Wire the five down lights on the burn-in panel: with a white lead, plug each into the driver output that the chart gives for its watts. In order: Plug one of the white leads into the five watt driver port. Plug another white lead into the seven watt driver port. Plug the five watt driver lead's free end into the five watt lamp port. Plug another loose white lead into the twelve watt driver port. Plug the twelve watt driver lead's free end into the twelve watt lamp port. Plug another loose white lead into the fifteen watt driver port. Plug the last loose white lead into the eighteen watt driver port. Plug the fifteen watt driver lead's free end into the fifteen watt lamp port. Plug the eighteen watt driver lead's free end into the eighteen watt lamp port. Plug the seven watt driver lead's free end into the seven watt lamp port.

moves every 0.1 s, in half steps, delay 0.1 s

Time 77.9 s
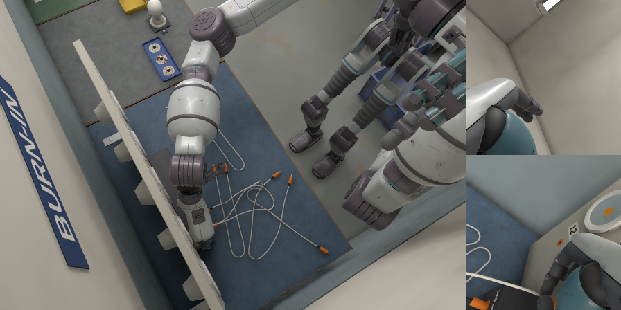C570 R482774290478597492532499405000t525549633i528569636m509555585e492724430 L555595293421527445523596515119t521514652i530370654m506370654e593715301

hold
R487498498t501513493i502487492m500500499
R494500500500500500500
R503500500t500514493i501487492e495494504
R506500500t499509495i499490493m500500501
Rt499500498i498498497m500500503
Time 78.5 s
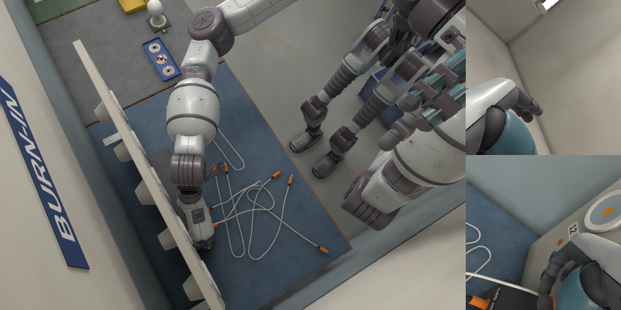C570 R482774290478597492532499405000t525549633i529568636m509555585e491723430 L554595293421528445523596515119t521514652i530370654m506370654e592715301

Rt499493500i498506499m500500507
Rt500491501i499508500m500500507
Rt500492502i498508501m500500505
Rt500496501i498503501m500500503
Rt500499500m500500501
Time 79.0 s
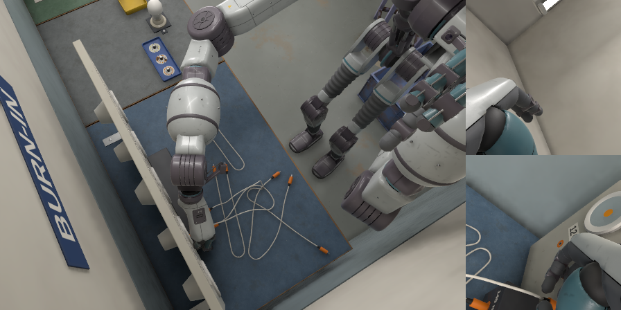C570 R483774290478597492532499405005t524540634i527577635m508554593e492723430 L555595293421527445523596515119t521514652i530370654m506370654e593715301

Rt500501500
R503496503t500499500i500501500
R508488509500502500500
R517482517500508500500
R532482531500516497500i500501500
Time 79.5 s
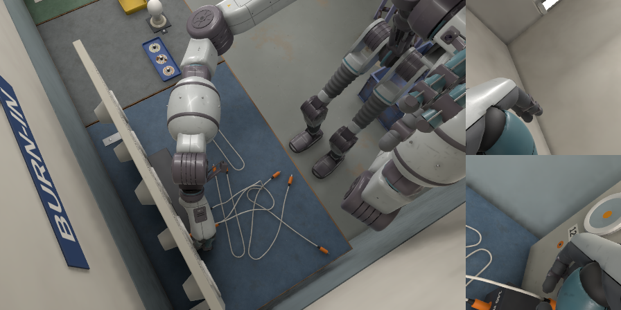C570 R484772291477597492529499404006t524539633i526577636m508554593e490723432 L555595293421527445523596515119t521514652i530370654m506370654e593715301

R546484547502526496500
R555490563502534496500
R560498572502540496500
R557504575500542494500e491522553
R552508574500544494500e495522549
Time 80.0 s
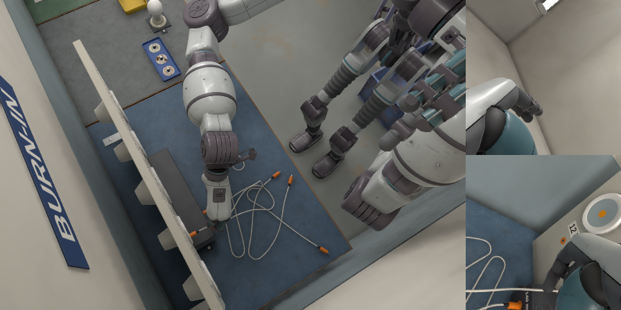C570 R500770310480598499495498400007t524539633i526578636m508554593e487727446 L555595293421527446523596515119t521514652i530370654m506370654e593715301

R547512575500544494500
R543516574502546493500
R538520573502548493500
R532520570500550494500
R524522570500550494500e510532523
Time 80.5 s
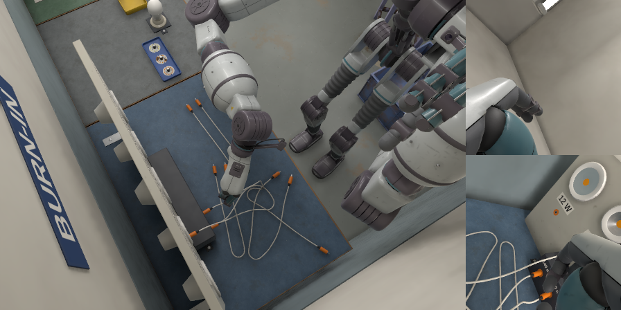C570 R510774329487599505453498412007t524539633i526578636m508554593e489736457 L555595293421527445523596515119t521514652i530370654m506370654e593715301

R515524566500552494500e511532522
R510526563499554496500e516534518
R502528560499554496500e519536515
R493530556499556496500e517538514
R484532551499556496500e519538510
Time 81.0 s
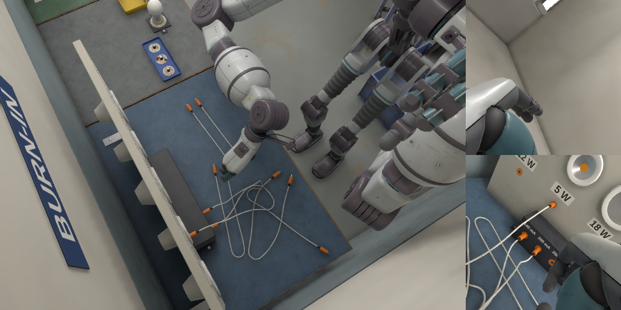C570 R511781346495600506417499444007t524539633i526578636m508554593e492745463 L555595293421527445523596515119t521514652i530370654m506370654e593715301

R474532544497556497500e521536508
R465530536497556497500e521532506
R457532530497556497500e520530501
R452534524496554498500e520528496
R449532515497548500500
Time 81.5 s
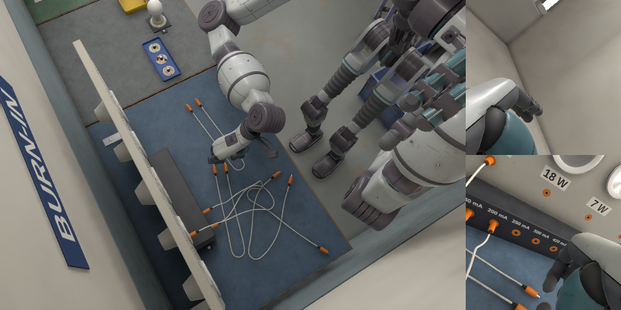C570 R502789354500600501400500490007t524539633i526578636m508554593e498754465 L555595293421527445523596515119t521514652i530370654m506370654e593715301

R453530507497542500500
R460526500498534501500
R472524498500524500500
R482518497500514500500
R490514498
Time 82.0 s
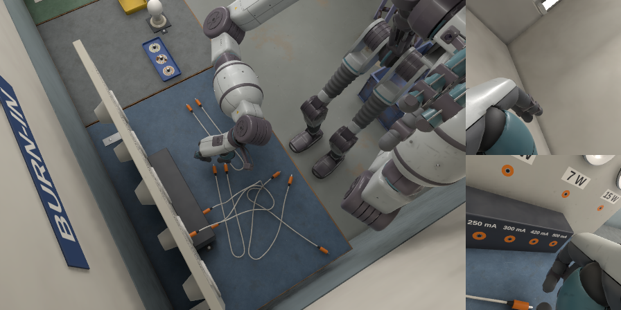C570 R494794354501600500401501513007t524539633i526578636m508554593e501758463 L555595293421528445523596515119t521514652i530370654m506370654e593715301

hold
hold
hold
R502504493500502500500
R504510483500504500500
R509516474501512502500e509502465
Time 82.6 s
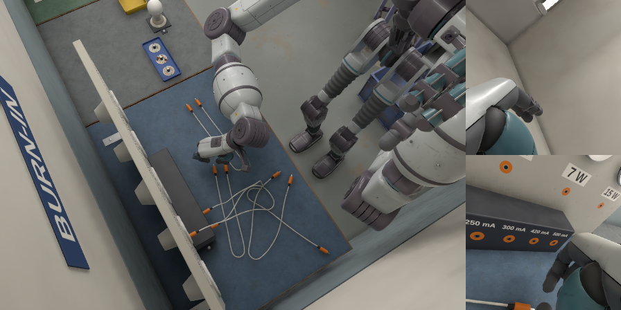C570 R494796352501600500401501515007t524539633i526578636m508554593e502759461 L555595293421527445523596515119t521514652i530370654m506370654e593715301

R509522468501518502500e502490453
R508528469498520501500e497484454
R504536478500518500500e499488466
R502538487500512500500e504498480
R502534496
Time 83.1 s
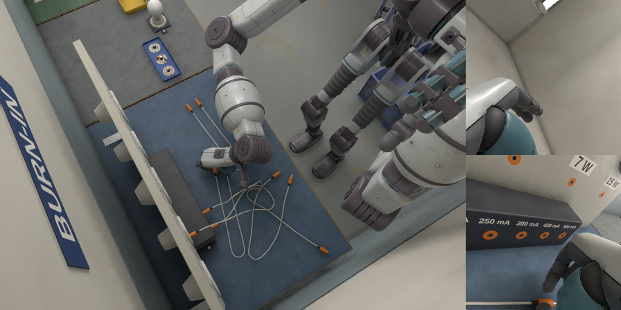C570 R495803346500600500404500529007t524539633i526578636m508554593e503757451 L555595293421527445523596515119t521514652i530370654m506370654e593715301

R503526500
R500514500
R502510499
hold
Rt500504500i500497501
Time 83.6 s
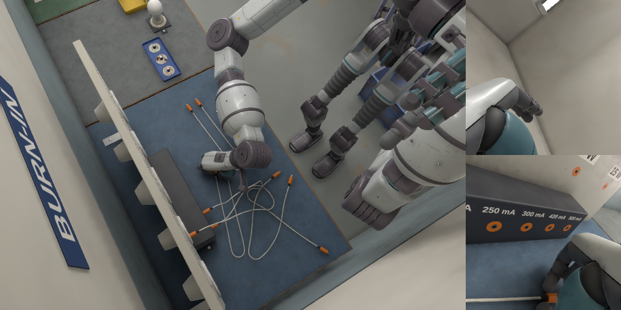C570 R495807346499600500405499530007t524539633i527578634m508554593e504758451 L555595293421527445523596515119t521514652i530370654m506370654e593715301

Rt500505500i500496501
hold
Rt500503500i501496501
Rt500503500i501496501
hold
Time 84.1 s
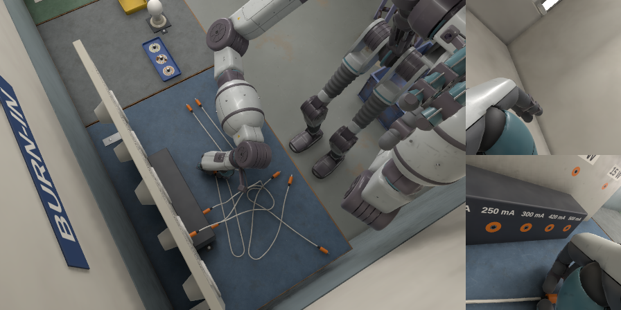C570 R495807346499600499405499530000t524544633i527574635m508554593e504758451 L555595293421527445523596515119t521514652i530370654m506370654e593715301

Rt500503500i500496501
Rt500503500i499500501
Rt500504498i500496499m500500499
Rt502514492i503486493m500500496
Rt504522486i505477487
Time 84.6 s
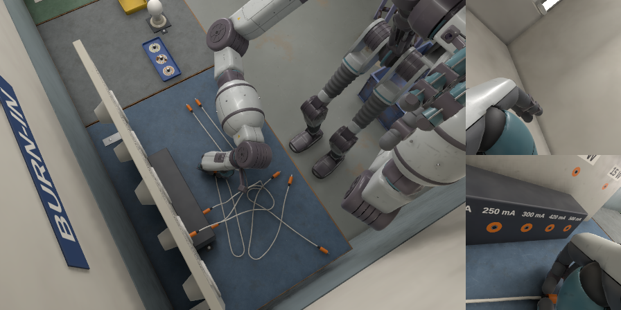C570 R495807346499600499405499530000t524547633i527573634m509555592e504758451 L555595293421527445523596515119t521514652i530370654m506370654e593715301

Rt504524485i505477486m500500496
Rt504520489i504481489m500500496
Rt504518490i504482490m500500496
Ri504481489m500500496
Rt504519489i504480488m500500496
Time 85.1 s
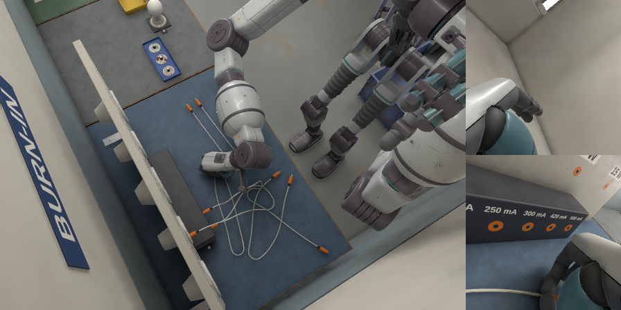C570 R495807346499600499405499530000t523551631i527569633m509555585e504758451 L555595293421527445523596515119t521514652i530370654m506370654e593715301

hold
Rt504520488i504479487m500500496
Rt505521488m500501497
Rt505521487i504478486
R500506500t504516491i503483490m500500501
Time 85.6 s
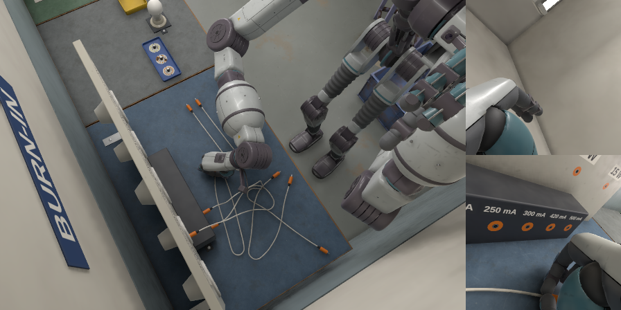C570 R495807346499600500405500530000t524551631i528569634m509555580e504758451 L555595293421527445523596515119t521514652i530370654m506370654e593715301

Rt502503498i501495497m500499507
R500504500t501491502i499505501m500499511
Rt501489503i499508502m500499510
Rt501488502i498509502m500500507
R498504501t500491502i498509503
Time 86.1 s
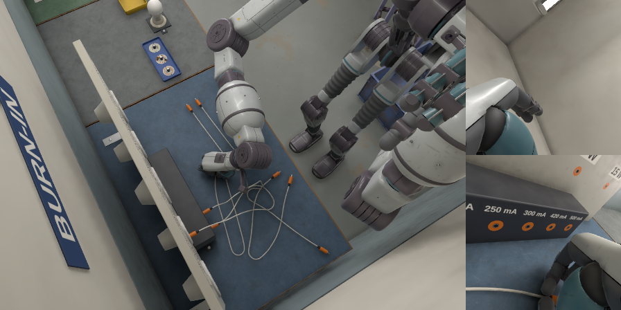C570 R495807346500600500404500530000t524543632i528573634m509554591e504758451 L555595293421527445523596515119t521514652i530370654m506370654e593715301

Ri498507502
Rt499496502i498506503
hold
Rt500502500i500500501m500500499
Rt501506498i501496499m500500496
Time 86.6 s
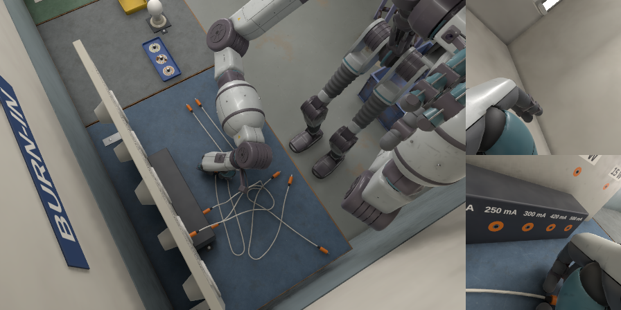C570 R495807346499600500404500530008t524538633i526577634m509554593e504758451 L555595293421527445523596515119t521514652i530370654m506370654e593715301

Rt501510496i501493497
Rt501508497m500500496
Rt499496502i499503502m500500503
Rt499492504i499506504m500500503
Rt498491504i498508505
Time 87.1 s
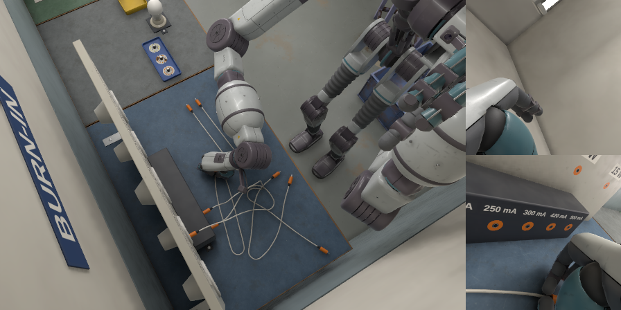C570 R495807346500600500404500530001t525542632i527573633m509554592e504758451 L555595293421527445523596515119t521514652i530370654m506370654e593715301

R498494501t499491503i498509504m500500501
R500484503i498509503
R498460510t500496500i499507502e470462505
R499436520t500502499i500500499e437414507
R499436533i501496499e432406517
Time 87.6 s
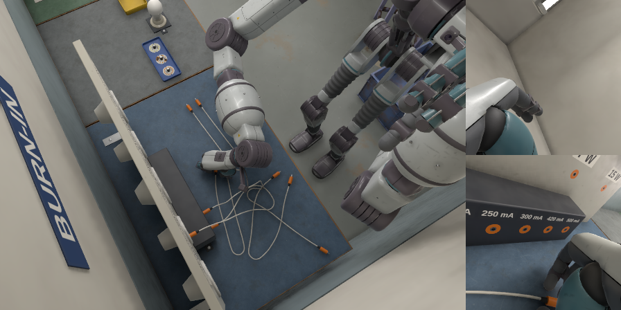C570 R495801347499600500404500530014t524534634i525583637m509554593e498750452 L555595293421527445523596515119t521514652i530370654m506370654e593715301

R501458541502498499500t501502499i501497498e451430526
R501486531t501500499e472460522
R498504513t501505498i501494497m500500498e484476509
R500514503t500501500i500498500m500500501e494492500
Ri500499500m500500501
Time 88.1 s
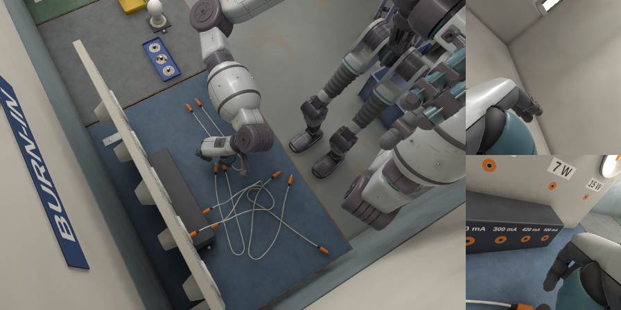C570 R495795354500600500404500529007t525539632i527577634m509554592e490740456 L555595293421527445523596515119t521514652i530370654m506370654e593715301

Rt501505498i501494498m500500498
Rt500500501i500501501m500501500
Rt500500501m500500501
R502504493i499504502e499494493
R501508483502502499500e500488482
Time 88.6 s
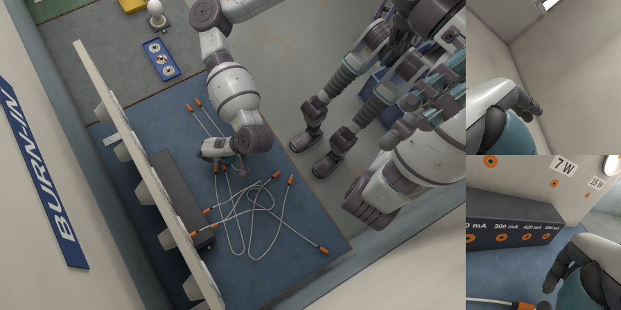C570 R495795354500600500404500529006t525539633i527577635m509554593e490739455 L555595293421527445523596515119t521514652i530370654m506370654e593715301

R500516473500508497500e501484467
R504528468499512498500e502484456
R502536475500510500500e501484462
R500532484e502490477
R499524496500502500500e502498493
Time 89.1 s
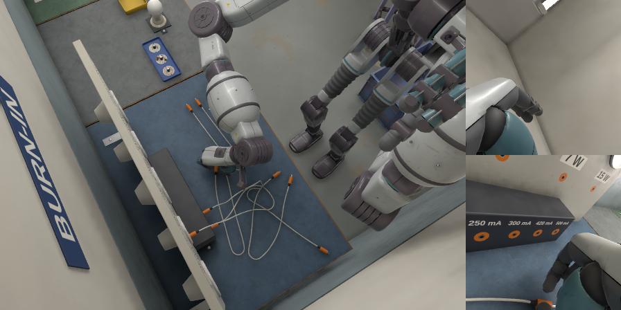C570 R496802347501600500406500535007t525539634i526578635m509554593e491735447 L555595293421528445523596516119t521514652i530370654m506370654e593715301

R501518502
R500510500
hold
hold
hold
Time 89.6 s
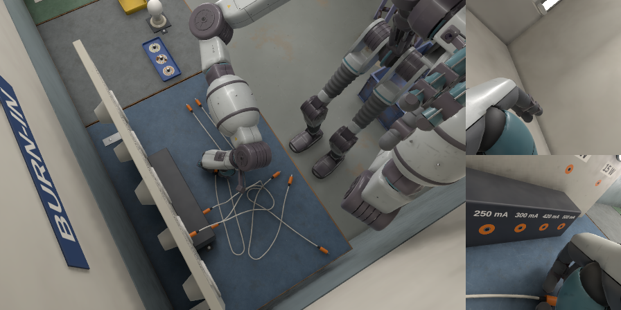C570 R496805347501600500407500536007t525539634i526578635m509554593e491736446 L555595293421527445523596515119t521514652i530370654m506370654e593715301

hold
R501502502
R500506500
R500508500
R500508500
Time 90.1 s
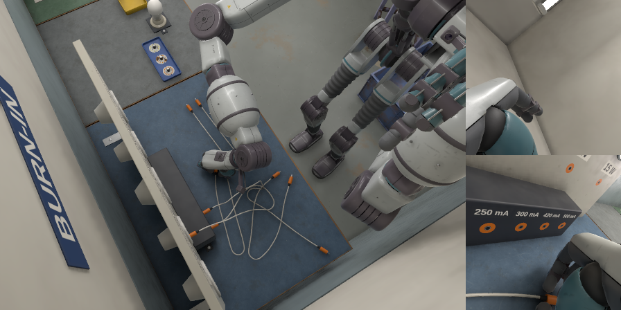C570 R496806347501600500407501536007t525539634i526578635m509554593e491737446 L555595293421527445523596515119t521514652i530370654m506370654e593715301

R500508500
R500508500
R500500500
hold
R500500500
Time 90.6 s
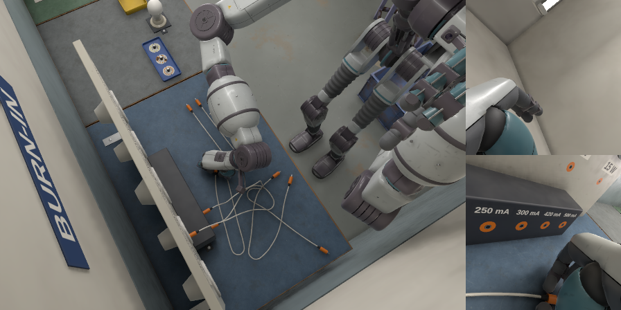C570 R495806347501600500407500536007t525539634i526578635m509554593e491737447 L555595293421527445523596515119t521514652i530370654m506370654e593715301

hold
hold
hold
R500504500
R500506500t499503500i500498500
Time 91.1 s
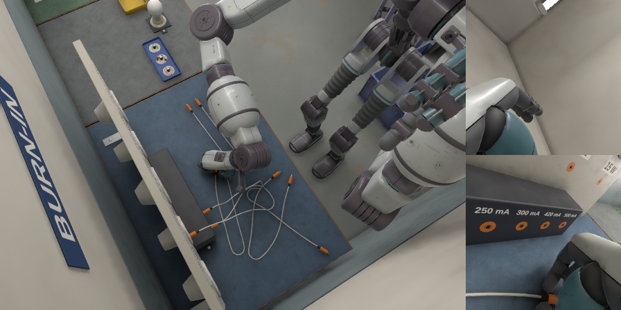C570 R495806347501600500407500536006t525539634i526577635m509554593e491737447 L555595293421527445523596515119t521514652i530370654m506370654e593715301

Rt500506500i501495501
Rt500506500
Ri501495500
Rt499503500i500495500
Rt499499500i500495500
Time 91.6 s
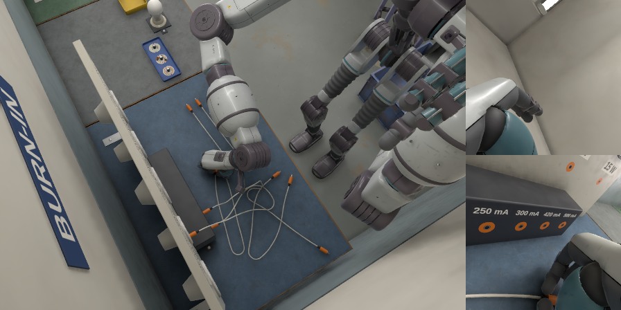C570 R495806347500600500407500536000t524545634i527572635m509554593e491737447 L555595293421527445523596515119t521514652i530370654m506370654e593715301

Rt500503497i500496498m500500499
Rt502515491i503486492m500500497
Rt504525485i505478486m500499496
Rt504523486i504479486m500500496
Rt504521488i504480487m500500496
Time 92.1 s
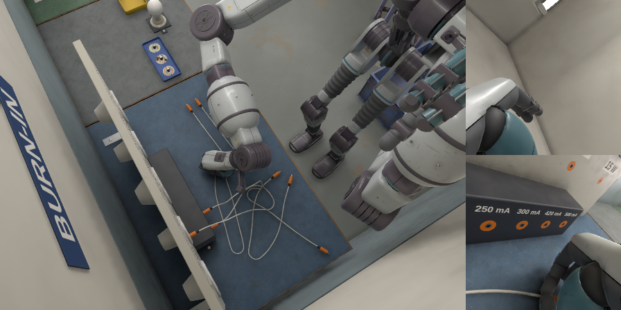C570 R495807347501600500407500536000t524549631i528568633m509554589e492737447 L555595293421527445523596515119t521514652i530370654m506370654e593715301

Ri504479487m500500496
Rt504522487i504478486m500500496
Rt505523486i505477485m500500496
hold
R501502502m500500496
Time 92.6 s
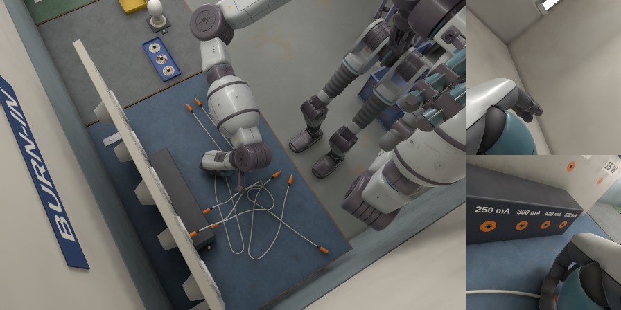C570 R495807347501600500407500536000t523550631i528568634m509554583e492737447 L555595293421527445523596515119t521514652i530370654m506370654e593715301

R501494502500498500500
R500486500498492501500
R497474500497480500500t505524486i505477484m500501498
R497470500496466501500
R494468500493454501500e470460548
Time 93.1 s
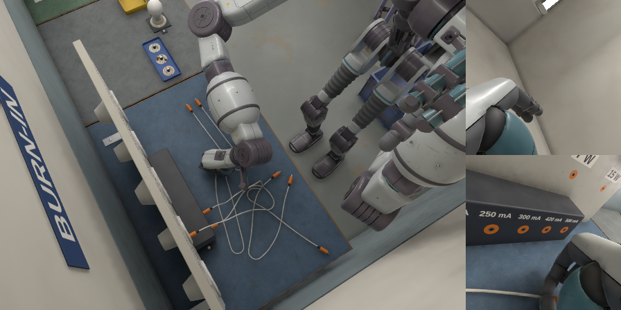C570 R495801347500600498402500518000t523550632i528568635m509555579e489734450 L555595293421527445523596515119t521514652i530370654m506370654e593715301

R494472500493444501500e468456557
R492474499492440499500t505524485i505475483m500501500e470456566
R494478500492440499500e475462572
R493480498490438498500e478464575
R495484497492438497500t506525484i505475482e482466574
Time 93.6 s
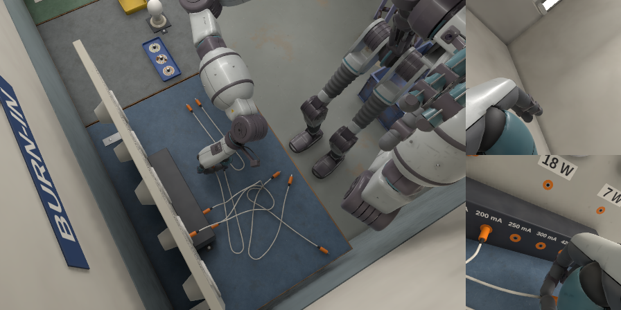C570 R494796346503600493407500464000t523550633i528568636m509556579e482723467 L555595293421527445523596515119t521514652i530370654m506370654e593715301

R492484497490438495500e484466570
R492482497490438495500e486464566
R493488498492438494500e489466557
R492486494493438492500e491462545
R492488494493438492500e492460531
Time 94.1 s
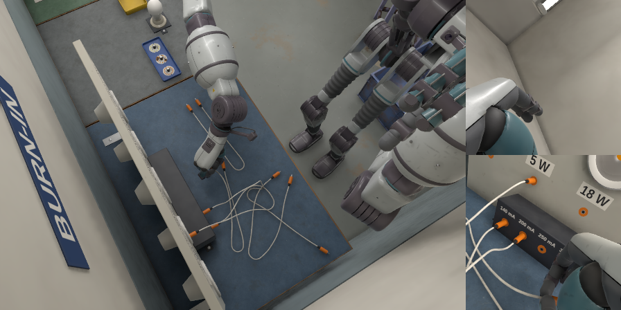C570 R493792345511599492440500420000t523550633i528568636m509556579e478714481 L555595293421527445523596515119t521514652i530370654m506370654e593715301

R492490494495438491500e490456519
R492492494495442491500e491458502
R489492494495448491500e492460491
R488494492496452493500
R489498491498454491500
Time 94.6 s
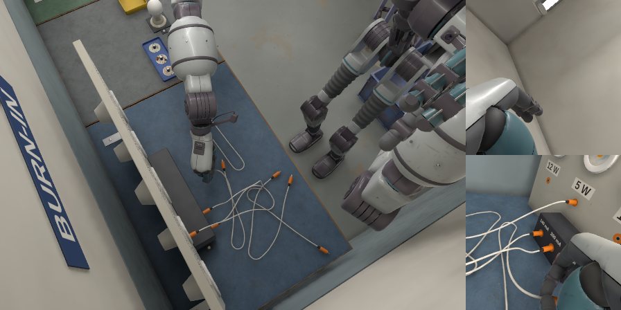C570 R491791344519598496481500402000t523550633i528568636m509556579e476704481 L555595293421527445523596515119t521514652i530370654m506370654e593715301

R489500491499454493500e504522478
R488506489499454493500e512556474
R485512489499452493500e512562463
R484520488500458494500
R483522486502466496500
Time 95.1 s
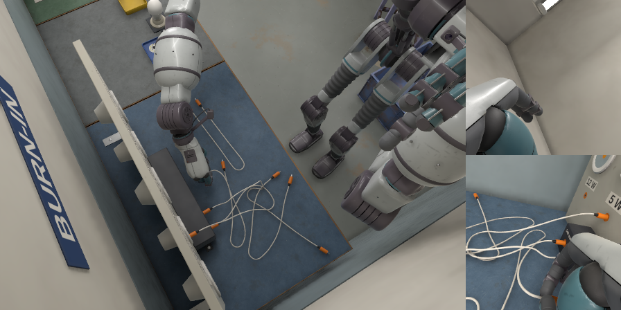C570 R488793342525597505521500402000t523550633i528568636m509556579e478714473 L555595293421528445523596515119t521514652i530370654m506370654e593715301

R485518489500480497500
R489518494
R492510497500498500500
hold
hold
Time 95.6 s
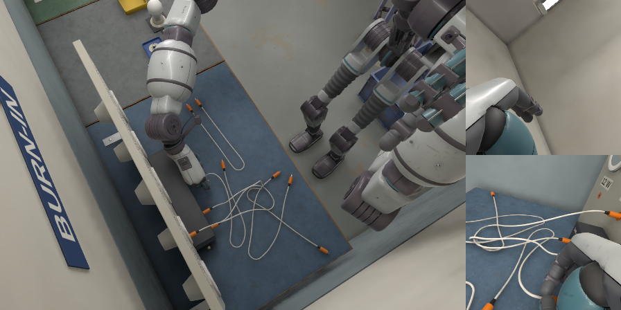C570 R486796340526596508531499405000t523550633i528568636m509556579e480718467 L555595293421527445523596515119t521514652i530370654m506370654e593715301

hold
R497498500500500506500
R496496498498500510500
R493492498496500514500
R492490497495500515500
R488492495495500518500
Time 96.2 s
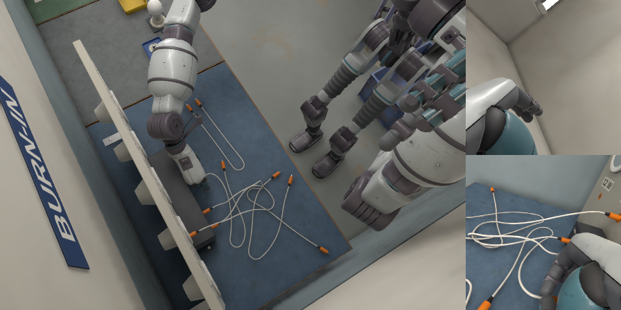C570 R484795340517598506531500405000t523550633i528568636m509556579e479716468 L555595293421527445523596515119t521514652i530370654m506370654e593715301

R489498496495500515500
R490502498
R492504497
hold
hold
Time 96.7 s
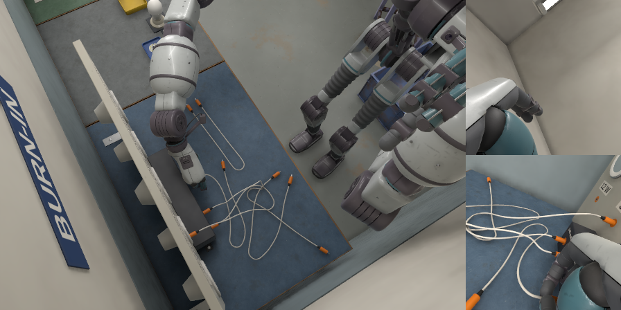C570 R482795339511599503531500405000t523550633i528568636m509556579e479715469 L555595293421527445523596515119t521514652i530370654m506370654e593715301

hold
hold
R496504498
R492510497
R492512497e501498492
R493508495e501496492
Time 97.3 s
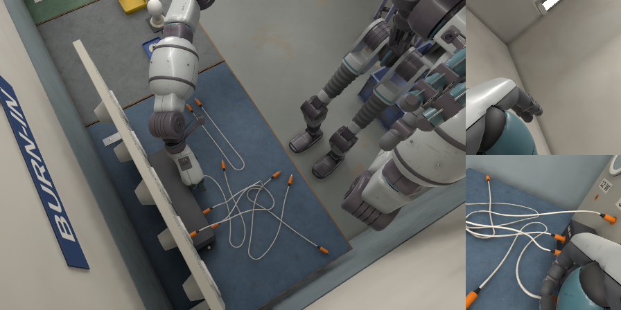C570 R480797338511599503531500405000t523550633i528568636m509556579e479715468 L555595293421528445523596515119t521514652i530370654m506370654e593715301

R493504495
R496504498
R497502497
hold
hold
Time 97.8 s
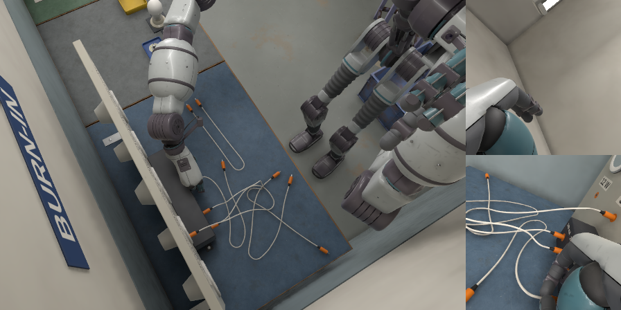C570 R480798337510599503531500405000t523550633i528568636m509556579e479715467 L555595293421527445523596515119t521514652i530370654m506370654e593715301

hold
R499500498501500504500t505523486i504478484m500500499
R499498498498500510500t505519489i504481488
R499498498494500521500t504515491i503484490
R500498497491500529500t503513493i502487492
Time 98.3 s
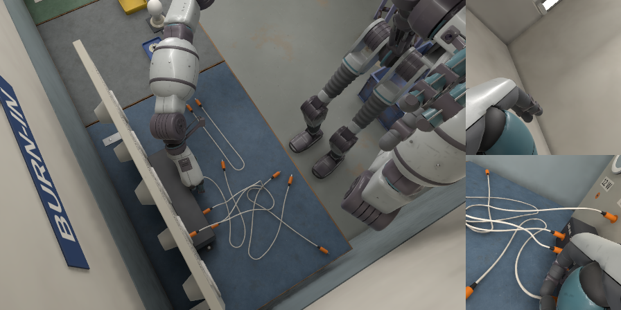C570 R479798337503600501531501405000t522550633i527568636m509556578e479714468 L555595293421527445523596515119t521514652i530370654m506370654e593715301

R500494497488500535500t504511494i503488493
R502492496489500533500t503510495i502489494
R502492496493500522500i501490494e495480507
Rt502510495e497488503
R497496497498500501500
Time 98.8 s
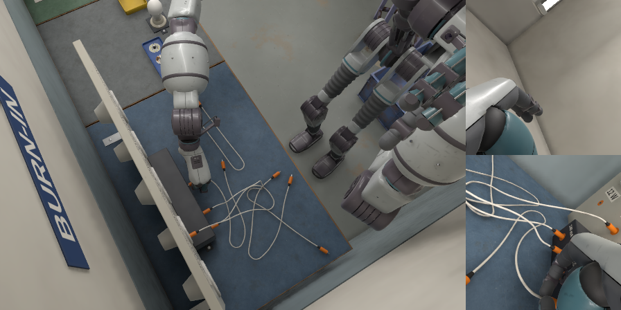C570 R479797337481598494531501405000t523549633i528568637m509556578e477709471 L555595293421527445523596515119t521514652i530370654m506370654e593715301

Rt502509495i501491494
hold
R495496497t503516492i502485490m500500502
R492496494t505524486i505478484
R491496492t506527482i505475480
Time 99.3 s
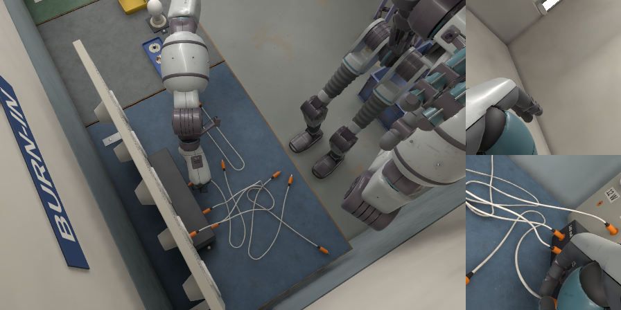C570 R479797336481598494531500405000t524549633i529567637m509556580e477709471 L555595293421527445523596515119t521514652i530370654m506370654e593715301

R489498491t505527482i504475480
R485496489m500500499
R485496489
hold
R488494492
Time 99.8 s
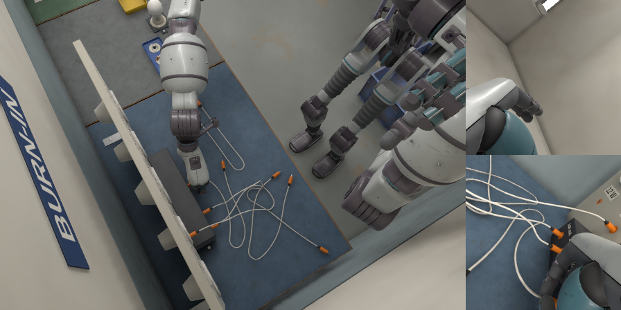C570 R478798336481598495531501405000t523549633i528567636m509556579e477709470 L555595293421527445523596515119t521514652i530370654m506370654e593715301

hold
hold
R495496497
R503498503t506527483i505475481
R504498502500500500500t505519488i504482486m500499503
Rt503504496i501497495m500500507
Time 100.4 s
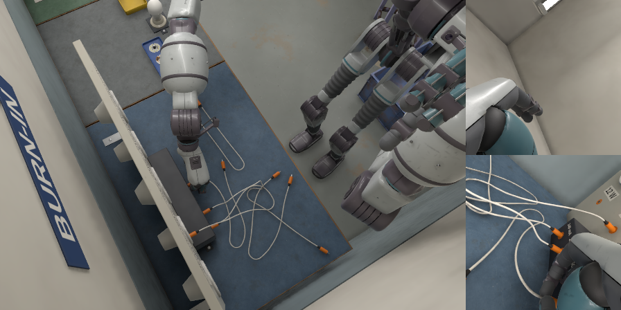C570 R478798336481598494530500405000t522549633i528567636m509555579e477709471 L554595293421528445523596515119t521514652i530370654m506370654e592715301

R503496500t502493500i499507499m500499513
Rt502491500i499509499
Rt501490502i498509500
Rt500495501i499504500m500500502
Rt500499500
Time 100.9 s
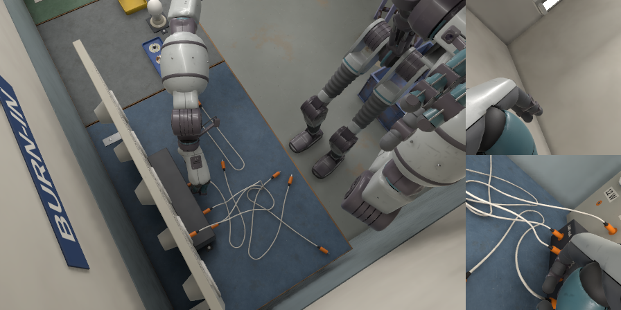C570 R478797336481598494530500405006t524540633i526577635m509554592e477709471 L555595293421527445523596515119t521514652i530370654m506370654e593715301

Rt500501500i500499500
hold
R498500501
hold
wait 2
R505490503500502500500t500498500i500501500
